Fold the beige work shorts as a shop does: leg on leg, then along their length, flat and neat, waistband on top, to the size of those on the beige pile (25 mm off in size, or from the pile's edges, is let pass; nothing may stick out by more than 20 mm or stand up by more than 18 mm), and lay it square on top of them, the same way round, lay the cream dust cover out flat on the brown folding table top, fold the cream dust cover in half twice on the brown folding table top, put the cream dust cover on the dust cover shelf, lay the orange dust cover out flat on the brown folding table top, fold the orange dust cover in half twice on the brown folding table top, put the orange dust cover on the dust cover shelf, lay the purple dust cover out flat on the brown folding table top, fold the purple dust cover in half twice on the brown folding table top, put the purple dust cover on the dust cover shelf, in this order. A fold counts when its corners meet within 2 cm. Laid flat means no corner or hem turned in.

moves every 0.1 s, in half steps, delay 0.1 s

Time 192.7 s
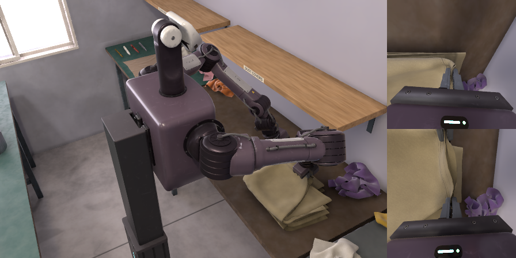C536 R603772531524591534578461549004e580664447 L584772561544590501578461549006e503662592

hold
hold
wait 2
R499498497 L500498500
R501498498
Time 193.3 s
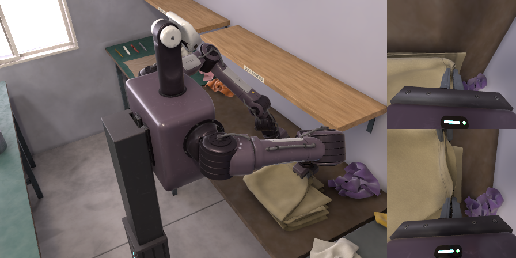C536 R603772531524591534578461549004e580664447 L584772561544590501578461549006e503662592

hold
R498498499
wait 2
R502502501501500498500 L502502501501500498500
R505506503502500496500 L505506503502500496500
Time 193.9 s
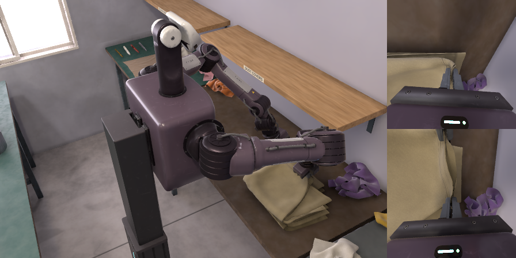C536 R603772531524591534578461549004e580664447 L585772561544590501578461549006e503663591

R509512505502500496500 L511512505502500496500
R513514505502502496500 L514514507502502496500
R513516505502502496500 L514514507504502497500
R514516507502502496500 L516514508
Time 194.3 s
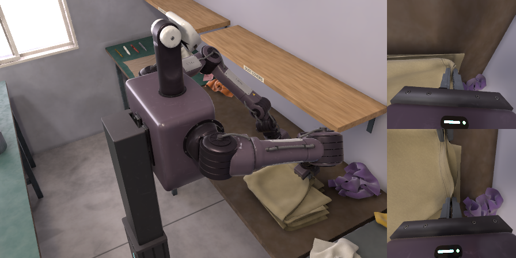C536 R606775532526590535578459548004e579667449 L587775562546589502578459548006e504665590

R512516506 L516516508501502498500
R511516505503500499500 L514516507501502498500
R511516505503502499500 L512516506e509526487
R511516505 L512514506503502499500e503528490
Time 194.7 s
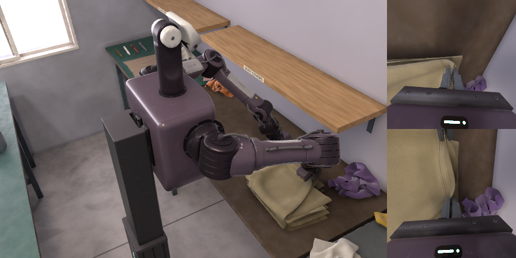C536 R609780534527589536578458547004e578671451 L591779564547588502578458547007e506669588

R507512504 L508512506
R504506500 L505506503
R501502498 L502502501500500500500
L498500499
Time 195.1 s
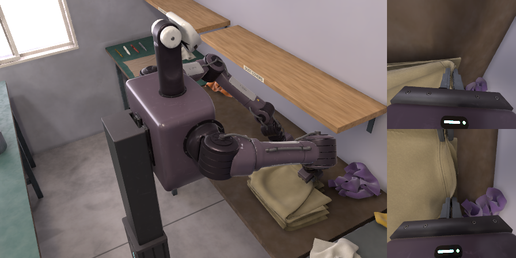C536 R611782535528589536578458546004e577672452 L593782565547588502578457546007e506672586

hold
hold
hold
R500502500501502498500 L502504501502500496500
R502506501502502496515 L504506502503500495505
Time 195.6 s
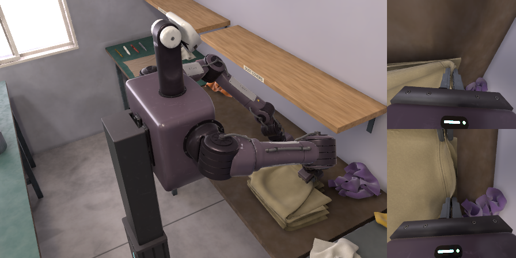C536 R611782535528589536578457546004e577673452 L593782565547588502578457546007e506672586

R504504502503500495508 L504504502
R505500503503500495516 L505500503502500496513
R506498501 L507498504
R508498502501500498524 L507498504501500498515
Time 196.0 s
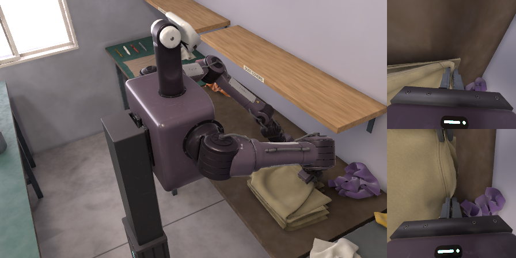C536 R612783536531588537577455545004e577674453 L595783566550587504577454545019e507673586

R514496507503500495500 L511500505503500495500
R518496509505500491524 L516502508504500493508
R527496514506500488500 L528500516506500488500
R535498515507500486505 L537500521508500484504
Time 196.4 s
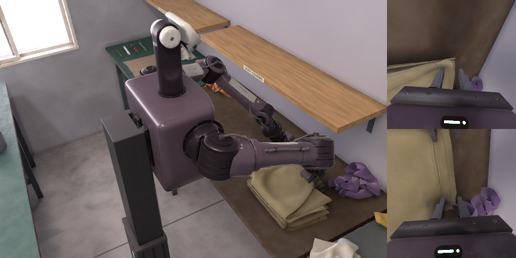C536 R615782537535585539575450543035e576675454 L598781568553584505575450544036e507674585

R537484512508500484500 L529486522510500485500
R529470501507500486500 L519472521509500487500
R516458486506500492500 L501458521504498488500e488476519
R503458472505502498500 L480456517498498495500
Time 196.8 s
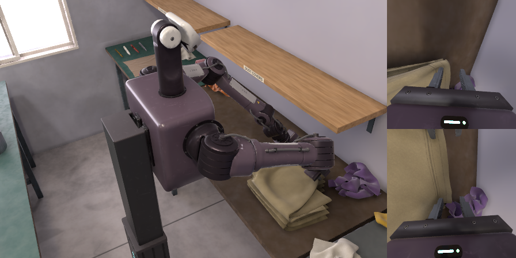C536 R623777539543579543569440541040e578672450 L604777572561578510569440541040e505672588

R494464463504504506500 L466462514495498502500
R487474460503506513500 L458472512490496506500
R486480457503506515500 L455480513488494510500
R484486456503504517500 L455486513488496510500
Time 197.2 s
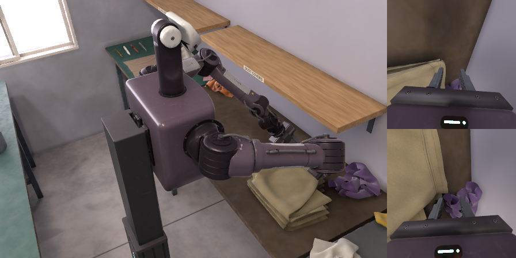C536 R621770531540581544574444536040e580667440 L596770576560580508569444546040e498666594

R483488453503504517500 L453488509487498509500
R482488452503504517500 L452488507487498509500
R482486452503502517500e501484458 L452488507487498507500
R482488452502500514500e499484462 L453490505486498506500e471486517
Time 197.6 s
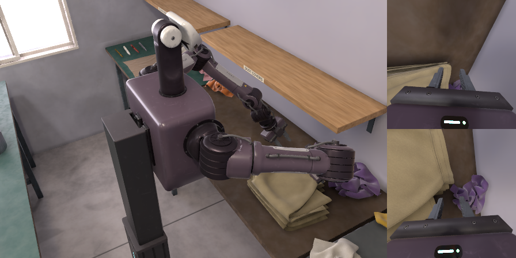C536 R618768521530584545582453533040e581664429 L586768578554584501571454553040e490663600

R482490452502500514500e497488458 L454490506487498507500
R483488453502502514500e496488460 L455490504487500507500
R482490452502502514500e495490462 L454494501487500507500
R482490452502500514500 L454494501486500506500
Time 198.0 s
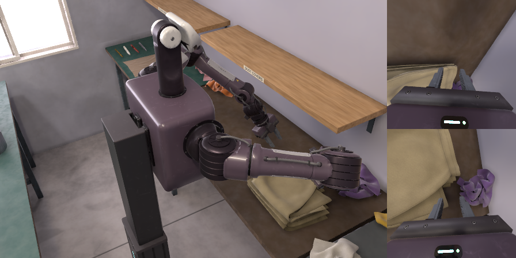C536 R614765511521586546587462531040e580661418 L576766580550586493573463558040e482660604

R480492452500500513500 L454492501487500504500
R479492453501500512500 L455492500488500505500
R478492455501500512500 L455496500487500507500
R479494453500498513500 L456496498486502506500e470508507
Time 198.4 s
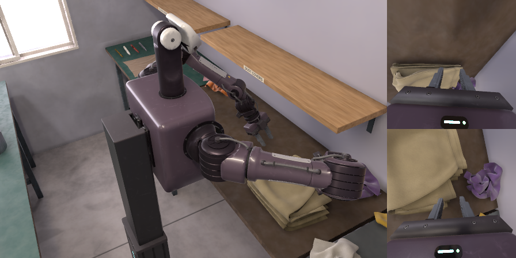C536 R610764500513588546590470531040e577659409 L566764580546587484574472561040e473659607

R479496453500498513500 L457496496487502504500e468510506
R477498457501498512500 L460498495487502504500
R481498466501498507500 L471500496490502502500
R489498477502500505500 L479500496493502501500
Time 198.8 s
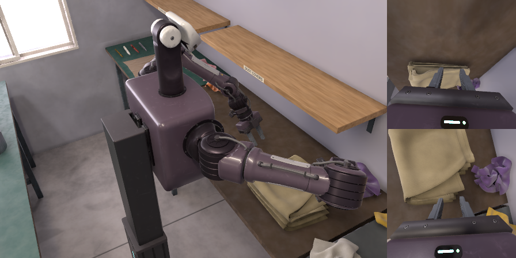C536 R605763491504588547592478532040e575657402 L557764579543587475576481562040e465660608

hold
hold
hold
R498500499
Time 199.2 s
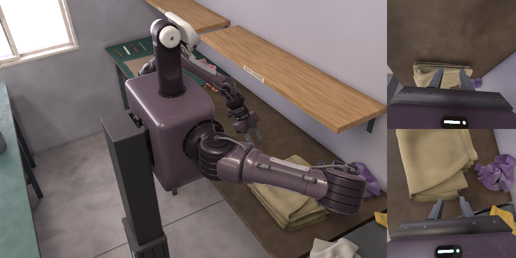C536 R604763489503588548593480532040e574658401 L556764579542586472576483562040e465660608

R496500500498500499496 L496498498
R487500509496498500500 L494496495501500503500
R476500521492496503489 L492496489503502504494
R463504533487496503500 L488496483504504506500
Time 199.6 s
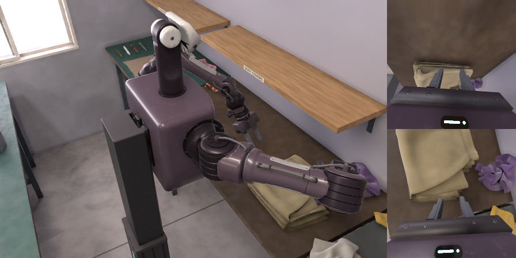C536 R603763490502589545592481533040e575657404 L555764578541587473577483562040e465660608

R455508544485496503487 L485496481504506509489
R450510549483496503500 L482494478504508509500
R450512549483496503493e520498580 L480496474503508511495
R451514547483496503500 L478496473503508511500
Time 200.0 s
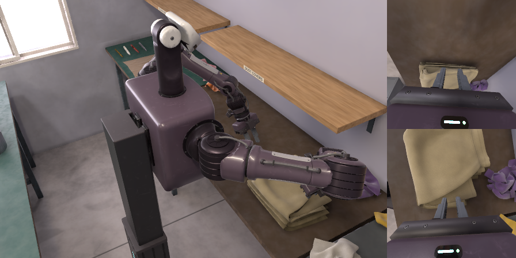C536 R593766501498594535592488538015e580657418 L552763574534590473581487558025e467659608

R455516549482496500500 L480496474505508512495
R457516550482496500500 L478498473505508512500
R457518550483496503500 L476498472505510512496
R458520551483496503500 L473500473506510510500
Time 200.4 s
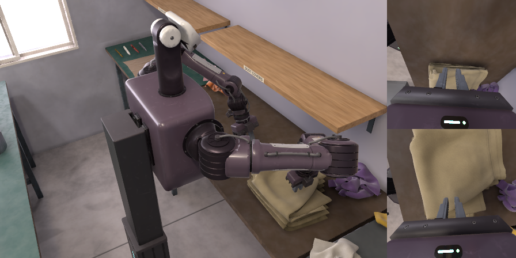C536 R583769512497598521590494542014e581660437 L547763568524594475585492552016e471657607

R459526549484496501500 L473500473506510510496
R467536539487496498500e481524585 L475498474505508512500e532492490
R474544525491498500500e481528564 L480498474505506512500e535490493
R486538511e485526537 L488498480
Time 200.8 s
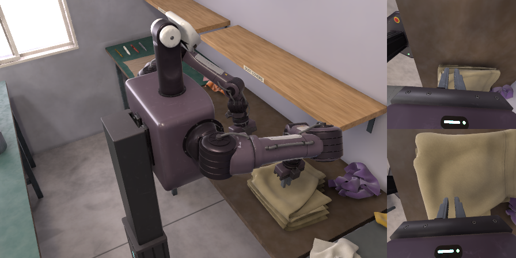C536 R575777522495599510589499545014e578665455 L542763563515596478589497546012e476656606

R496526500 L495498488503500504500
R499512497 L496498494501500503500
hold
hold
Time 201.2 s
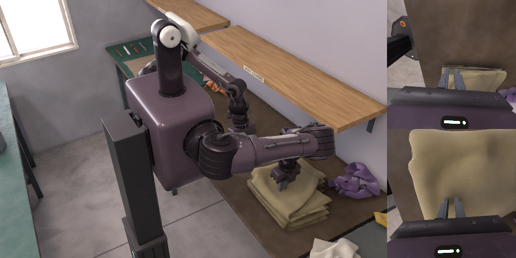C536 R574782523495599509589500545014e577668456 L541763561512597479589499545012e477655606

R496502498
R499506497
R499508497
R497510496
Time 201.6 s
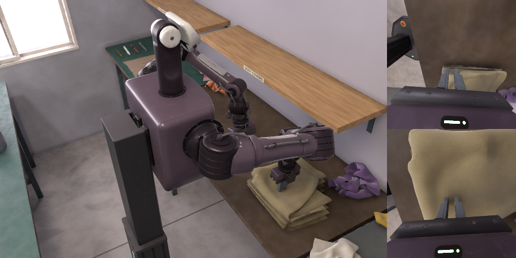C536 R574783523495599509589500545014e577669457 L541763561512597479589499545012e477655606

R494508495
R490504493
R487504491
R484504487
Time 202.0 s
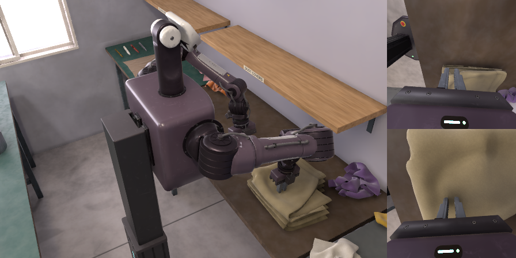C536 R573784523496599510589500545014e577669456 L541763561512597479589499545012e477655606

R484502487
R483502489
R485504490
hold
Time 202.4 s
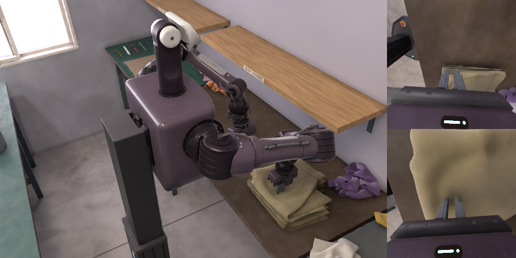C536 R571784521496599510589500545014e577669455 L541763561512597479589499545012e477655606

R492504494
hold
hold
R494502495
R494492495
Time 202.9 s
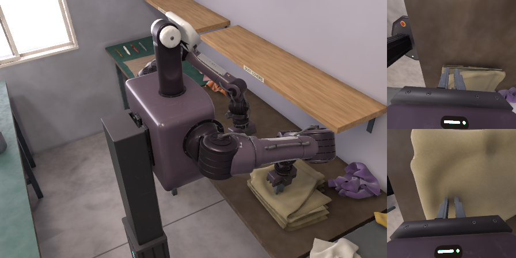C536 R571784521496599510589499545014e577669455 L541763561512597479589499545012e477655606

R495478493
R497462489502500501500
R501452485
R503454472504500502500
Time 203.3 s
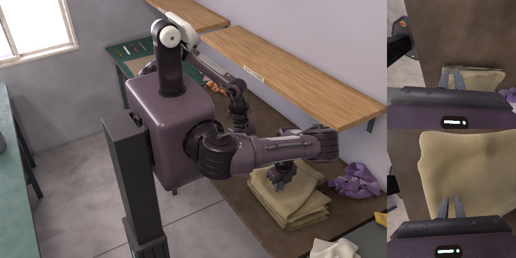C536 R570777519495599510589500545014e579665451 L541763561512597479589499545012e477655606

R505462460505500503500e513470453
R506470454507500504500
R506476449506500505500
R507484447506500505500
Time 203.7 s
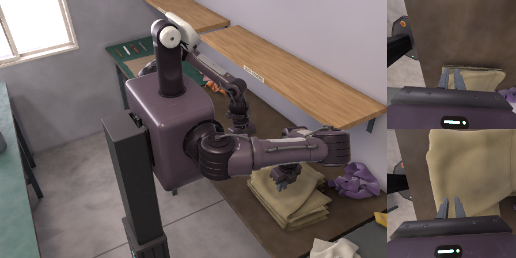C536 R571770510493599515589500545014e581659438 L541763561512597479589499545012e477655606

R508488450507500504500
R504492462
R501494476504500502500
R499498488
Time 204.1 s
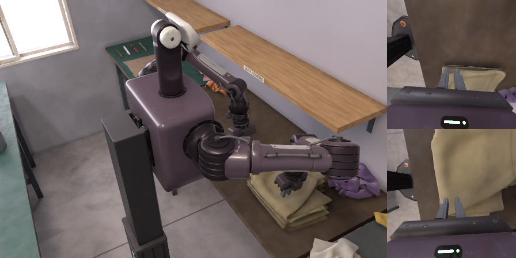C536 R573768502491598519589500545014e581658426 L541763561512597479589499545012e477655606

hold
hold
hold
R498498495498500499500 L504498484
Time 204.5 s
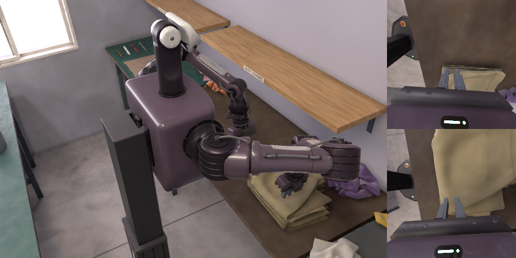C536 R573768501490598519589500545014e581658426 L541763561512597479589499545012e477655606

R498498490 L509500469
R497500485496498498500 L514502455504500502500
R497502480495500497500 L517502444505500503500
R496504478491500495500 L517506439507500504500
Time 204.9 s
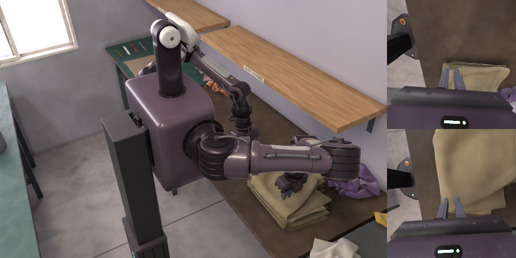C536 R572768499492598516589500545014e581658425 L544763552511598481589499545012e485657603

R494506477489500495500 L516514443511500505500
R489516477489500495500 L511528452516500508500e580514453
R489526478488500492503 L505540464518500509500e579516446
R492524485490500493500 L499534479514500507500e551518461
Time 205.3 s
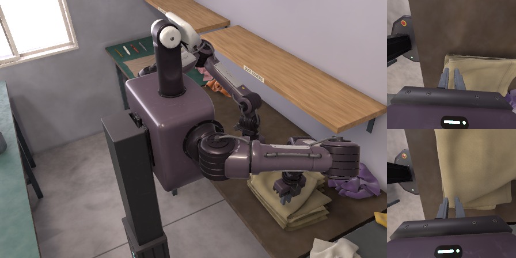C536 R571772494496600508589500545014e581659429 L547770541505600491589500545012e501660593

R495516493495500497500 L497522492509500505500e528516476
L496510498e513508488
R496500500498500499495 Le505502496
hold
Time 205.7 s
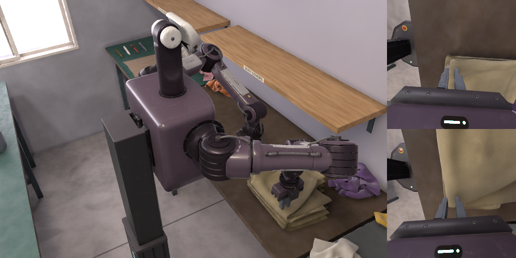C536 R570774493498600505589500545017e581660431 L547773540503600495589500545012e505662590

R498498499500500500500 L498500499
hold
hold
hold
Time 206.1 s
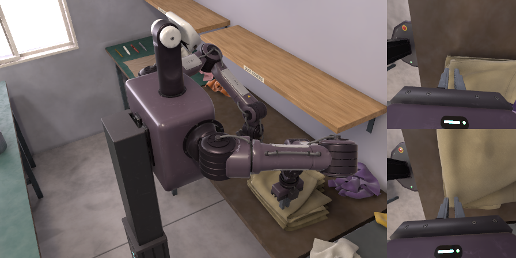C536 R570774493498600505589500545012e581660431 L547773540503600495589500545012e505662590

hold
R498502499 L496504500
R498508499 L496508500
R496514498e498524499 L496514498
R496518498e497528496 L496520498
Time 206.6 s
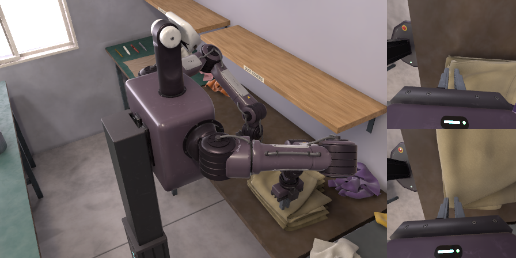C536 R570776493498600505589500545012e581662431 L547775540503600495589500545012e505663590

R495518497 L496522500
R495518497 L496520498
R496520498 L495520497
R496518500 L496520498
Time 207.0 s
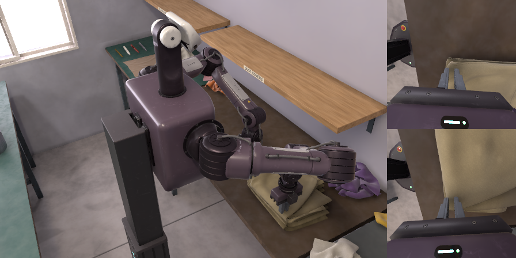C536 R570781492497600505589500545012e581665431 L546780540503600495589500545012e505666589

R496518498 L495522497
R496518498 L494520499
R496514498 L498514499
R496508498 L498510499
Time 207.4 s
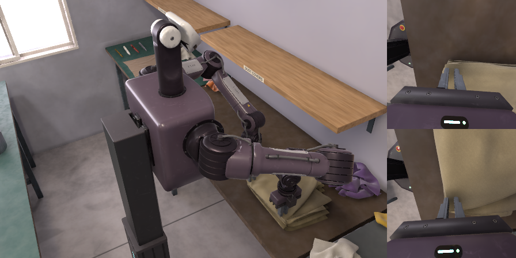C536 R569784492497600505589500545012e581668432 L546784540503600495589500545012e506669588

R499506497
R501506498
L498504499
hold
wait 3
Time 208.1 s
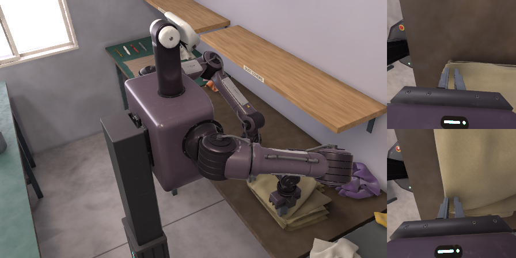C536 R569784492498600505589500545012e581668432 L545784540503600495589499545012e506669588

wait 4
R501492498 L498492499
R500476500500500500504 L498478499500500500504
R498462499 L498460499
R499450497500500500520 L497446501498500499521e495466511
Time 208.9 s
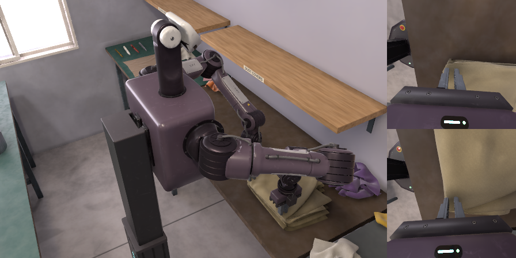C536 R569780492497600505589500545012e581665430 L546780540503600495589500545012e505667589

R503452495504500502500 L494446512495498497500
R508464493507500504536 L491452527488498496532
R515472492512500506500e497478458 L492458538483498494500
R520474488514500507525 L493466548480496490516
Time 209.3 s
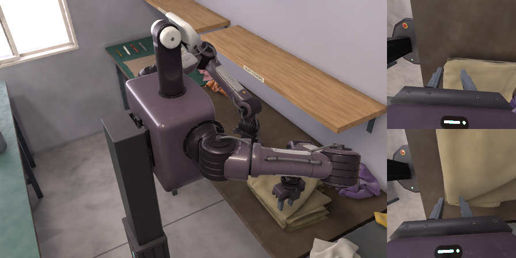C536 R572771491495599511589500545048e581660422 L545769545506599487589500546048e495659597

R522478484516500508500 L492476555481496488500
R523480478518500509504 L492482556482496486504
R525482472518500509500 L493488557483494485500
R529484470518500509505 L495492558484494483505
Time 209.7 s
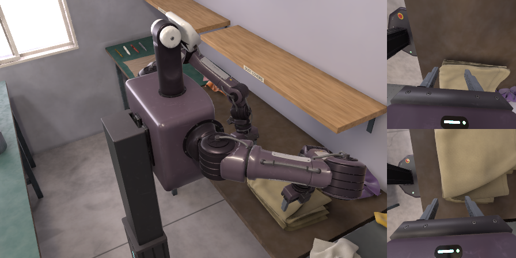C536 R577767486488597523589500545065e577658408 L543765558517595474587498550065e476658606

R531486466520500510500 L495496558484494483500
R529488465520500510500 L498496557487494482500
R521494472514500507500 L498498544491494487500e462502505
R513498484509500505500 L498500526496496491500e481498502
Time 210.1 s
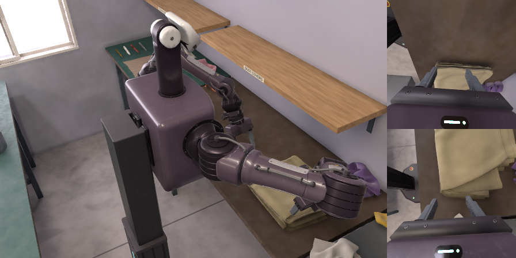C536 R583764480482592536589500545070e572658396 L543764570529589466584493554070e462659608

R506498492 L500498513
R502498496502500501500
L498500499
hold
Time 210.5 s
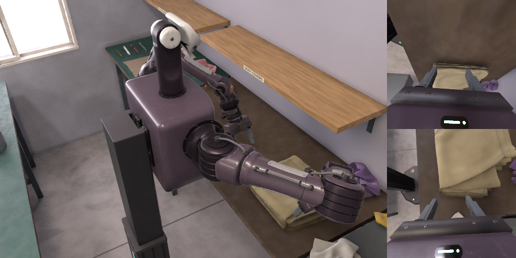C536 R584764479480590538589500546070e571658395 L543764571531588466583491554070e460659608

hold
L496498498498500499500
R494500504498500499492 L498500495499502502493
R486502511496500498500 L499502488504504505500
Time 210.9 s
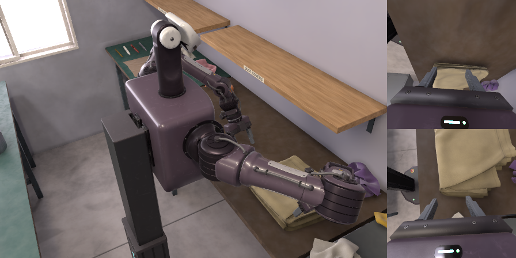C536 R584764479481591537589500546070e571659396 L543764571531588465584492554070e461659608

R477504520495500497476 L503504481507506508478
R467506530493500496500e517500533 L502506474509508513500
R464508536491500495482e522500545 L503508468511508514476
R464510536490500493500e522504549 L505510464512508513500
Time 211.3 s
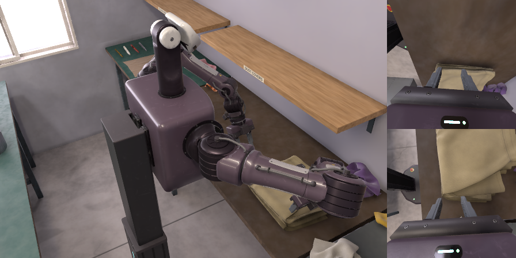C536 R578766485483593533589500545032e575659402 L544766566521593469587496549034e470658607

R459512535488500492480 L506512462510506512480
R461512536488500494500 L506512462511504510500
R463514537488500494500 L508514462512504508500
R466514536486500493500 L511514461512502508500
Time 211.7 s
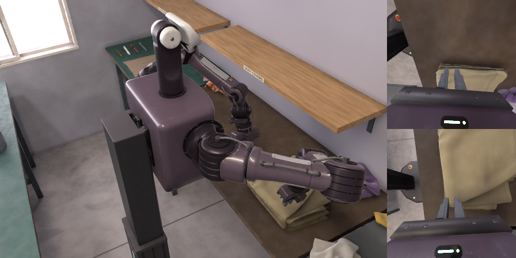C536 R570769494488596524589500546012e579661414 L546769557513596477589499545014e483659604

R466514536486500493500 L515514458512500508500
R466514536486500493500 L516516456512500506500
R470520532486500493500e505514579 L513522462511500505500
R477530524489500495500e499516572 L509530469507500504500
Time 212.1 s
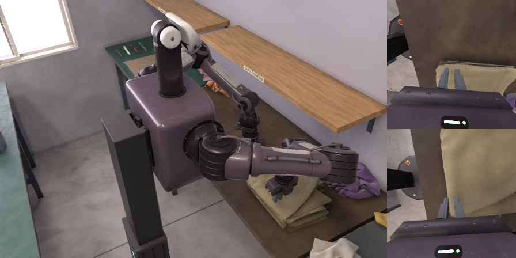C536 R563773502493599513589500546012e581664432 L549773548507599485589500545014e496662597

R485540512493500496500 L505540482505500503500e537522472
R493548505 L501546494e524524479
R498542499 L499542497e511524488
R499528497 L498530499501500498500e507522490
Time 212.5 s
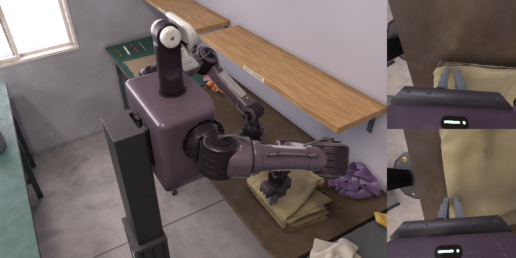C536 R561783504495599509589500545012e580669439 L550783546506599487589500545014e501667592

R498514499 L498514499e505510494
R496508495 L499506497
R496506495
L499504497
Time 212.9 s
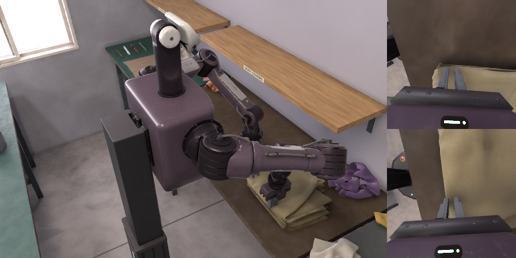C536 R561784504496599510589499546013e580670440 L550784546506599488589500545014e501668592

R496500495 L499498497
R496488495 L499488497
R497476496 L499474497
R496462498 L499460497
